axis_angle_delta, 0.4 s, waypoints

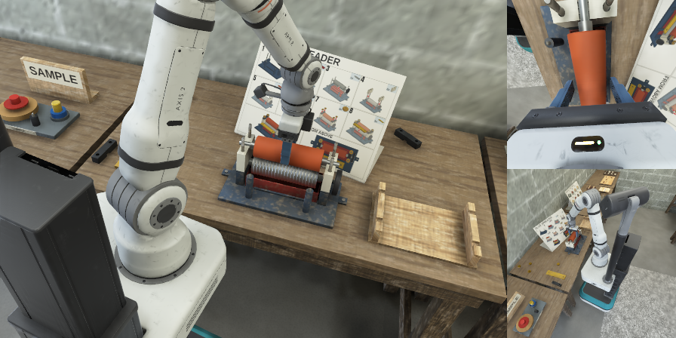R 430 -145 131, 0 1 -100, 99 14 0, 70. Base. Camera -356 -367 794, 69 27 -67, 42 -91 6

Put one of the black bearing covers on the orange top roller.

position: -1.0 4.4 5.3; rotation: -0.28 -0.96 0.07 0.3; gripper: 11.0
base: 0.1 0.0 0.0
